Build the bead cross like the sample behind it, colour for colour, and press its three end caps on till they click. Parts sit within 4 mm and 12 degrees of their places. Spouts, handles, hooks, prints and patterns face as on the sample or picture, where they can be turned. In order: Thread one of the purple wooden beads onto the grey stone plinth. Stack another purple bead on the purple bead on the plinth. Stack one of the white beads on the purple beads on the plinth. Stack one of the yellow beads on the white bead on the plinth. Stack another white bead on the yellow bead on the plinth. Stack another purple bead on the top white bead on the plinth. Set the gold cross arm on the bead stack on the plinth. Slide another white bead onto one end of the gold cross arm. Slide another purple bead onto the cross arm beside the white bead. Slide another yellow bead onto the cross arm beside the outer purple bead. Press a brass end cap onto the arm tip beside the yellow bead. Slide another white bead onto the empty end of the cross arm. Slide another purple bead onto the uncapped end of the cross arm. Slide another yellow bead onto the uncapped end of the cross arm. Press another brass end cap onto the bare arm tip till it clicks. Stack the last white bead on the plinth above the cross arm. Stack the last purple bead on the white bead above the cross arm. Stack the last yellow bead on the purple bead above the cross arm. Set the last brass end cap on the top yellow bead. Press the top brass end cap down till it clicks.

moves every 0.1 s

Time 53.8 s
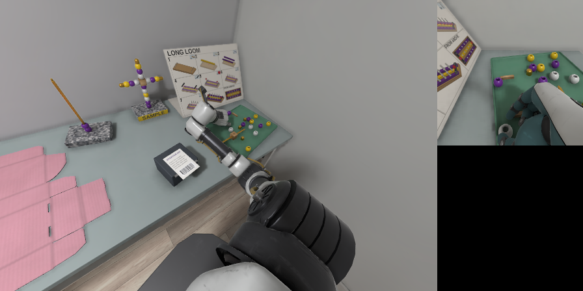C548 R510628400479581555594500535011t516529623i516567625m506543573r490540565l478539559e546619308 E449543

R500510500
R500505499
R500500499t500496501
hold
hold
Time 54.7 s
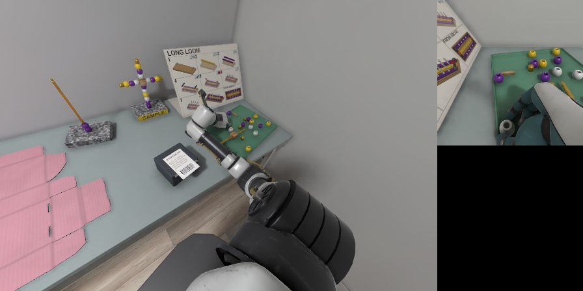C548 R510631400479581555594500535012t515528624i515567625m506543574r490540566l478539560e546620307 E449543

Rt501512497i502488497m500500498r500500498l501500498
Rt500503499i500496499m499500500r500500499l501500500
Rt501511497i501488497m500500498r500500498l501500498
Rt501519494i502481494m500500497r500500497l500500497
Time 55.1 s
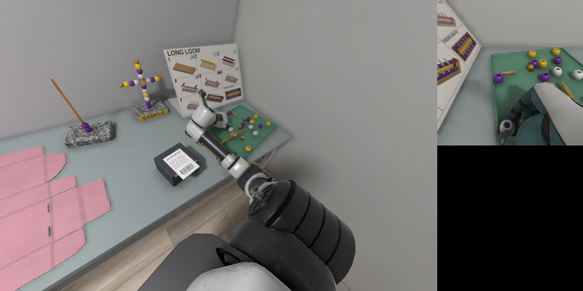C548 R510631400479581555594500535008t515531624i515564625m506543572r490540564l479539558e546620307 E449543

R500493499t502520493i503481493
R500482499t502519494i503482494m500500497r500500497l501500497
R493471500499498500500t502515496i502486496m500500497r500500497l501501498
R482464503496495501500t500503500i500497500m500500497l501501498
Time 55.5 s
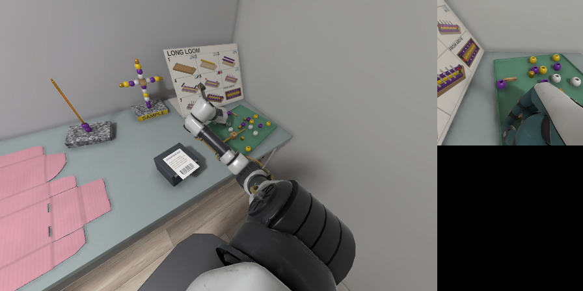C548 R508623400478582553593501537000t516542621i517553622m506544568r490540560l479540555e544618310 E449543

R471460504494492502500t499487504i498511504m500500506r500501504l500500505
R464460503493489503500i498511503l500499505
R463465500493489503500m500500506
R477478499496493502500r500500502
